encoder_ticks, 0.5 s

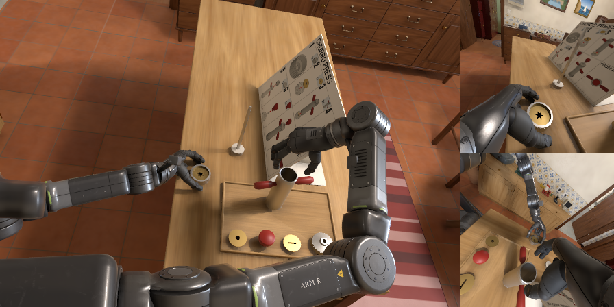R joints 37 77 -18 71 111 -99 -77, 377 -536 192, 0 0 -100, 34 94 0, 64, tips 15 7 125, 24 86 126, 6 86 125, -10 41 66, -21 39 60. L joints 56 -14 -86 55 17 -29 108, 476 -323 19, -7 -76 -64, -100 9 0, 78, tips 15 0 124, 23 -93 126, 6 -94 125, -9 -40 66, -21 -39 60. Torso joints 339. Base. Camera -114 -191 888, 59 -21 -78, -13 -98 17
2475,2924,1847,2858,3306,922,1171,64,15,7,125,24,86,126,6,86,125,-10,41,66,-21,39,60,2684,1883,1074,2668,2244,1722,3275,78,15,0,124,23,-93,126,6,-94,125,-9,-40,66,-21,-39,60,339,0,0,2048

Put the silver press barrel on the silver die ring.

2452,2924,1848,2857,3310,940,1160,61,15,10,125,24,84,126,6,83,125,-10,41,65,-21,39,60,2684,1883,1074,2668,2245,1722,3275,75,15,-3,124,23,-91,126,6,-90,125,-9,-40,66,-21,-39,60,339,0,0,2048
